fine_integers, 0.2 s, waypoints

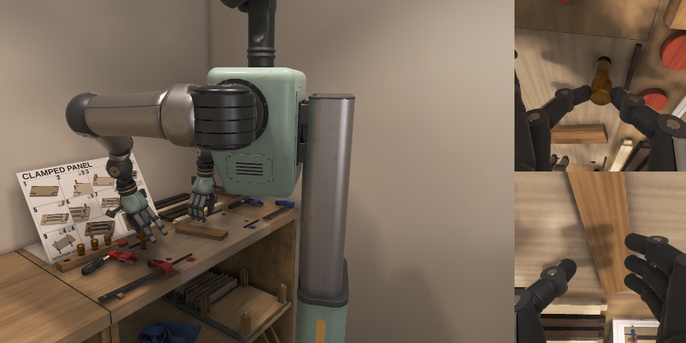R 326 -335 936, 6 -1 -100, 29 96 1, 47, tips 0 -33 145, 23 32 146, 0 32 147, -23 32 146. L 480 -166 924, -15 -19 -97, 91 -41 -6, 15, tips 0 18 144, 23 -86 142, 0 -15 146, -23 -86 142. Base. Camera -119 852 1413, 20 -95 -24, -98 -21 1
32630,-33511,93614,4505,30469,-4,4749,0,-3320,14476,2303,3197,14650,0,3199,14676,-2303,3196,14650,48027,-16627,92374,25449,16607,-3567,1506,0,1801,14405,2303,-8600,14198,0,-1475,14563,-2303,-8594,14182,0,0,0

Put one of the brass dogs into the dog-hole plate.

32090,-32360,92606,2358,30608,12,6336,0,-4148,14476,2303,3917,14650,0,3918,14676,-2303,3915,14650,48038,-16685,91464,25466,16637,-3538,57,0,-687,13222,2303,-8765,14101,0,1901,12612,-2303,-8577,14193,14,-9,-2
